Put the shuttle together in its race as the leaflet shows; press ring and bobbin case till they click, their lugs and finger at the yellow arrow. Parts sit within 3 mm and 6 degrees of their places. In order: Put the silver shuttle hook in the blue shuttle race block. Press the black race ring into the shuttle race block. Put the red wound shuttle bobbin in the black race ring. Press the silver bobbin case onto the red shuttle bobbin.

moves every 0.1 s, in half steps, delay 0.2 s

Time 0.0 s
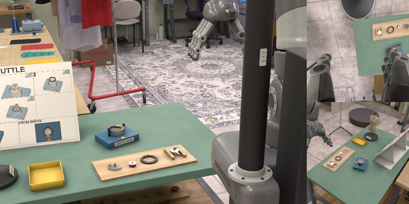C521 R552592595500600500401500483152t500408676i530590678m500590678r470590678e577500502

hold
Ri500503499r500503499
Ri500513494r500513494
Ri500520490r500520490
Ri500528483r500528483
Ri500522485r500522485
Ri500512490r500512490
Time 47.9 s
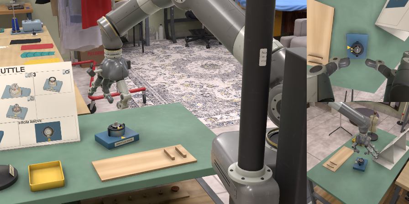C521 R462640602498600504441495581040t500467658i530625657m500530660r470625657e524535530

hold
hold
hold
hold
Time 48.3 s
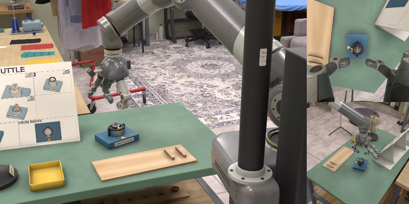C521 R462640602498600504441495581040t500467658i530625657m500530660r470625657e524535530

done
